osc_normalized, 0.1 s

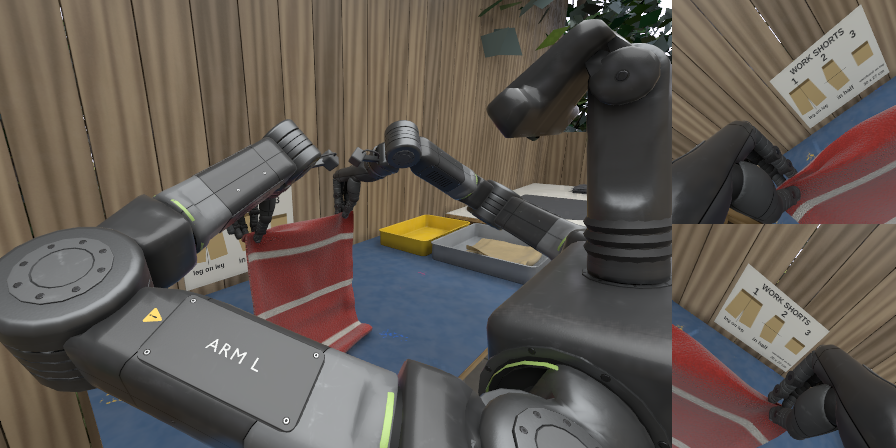R 578 -129 315, 31 0 -95, 95 0 31, 1, tips 15 34 125, 25 48 125, 3 51 126, -13 47 122, -27 49 109. L 578 109 315, 31 0 -95, -95 0 -31, 5, tips 15 -29 124, 22 -49 125, 3 -48 126, -13 -47 122, -28 -49 109. Base. Camera 15 406 491, 71 -65 -26, -68 -73 -3

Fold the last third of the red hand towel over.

[-0.022, -0.003, 0.078, 0.001, -0.025, -0.001, 1.00, 0.000, 0.000, 0.000, 0.000, 0.000, 0.000, 0.000, 0.000, 0.000, 0.000, 0.000, 0.000, 0.000, 0.000, 0.000, -0.017, 0.002, 0.081, -0.001, -0.027, 0.003, 0.99, 0.000, 0.000, 0.000, 0.000, 0.000, 0.000, 0.000, 0.000, 0.000, 0.000, 0.000, 0.000, 0.000, 0.000, 0.000, 0.000, 0.000, 0.000]
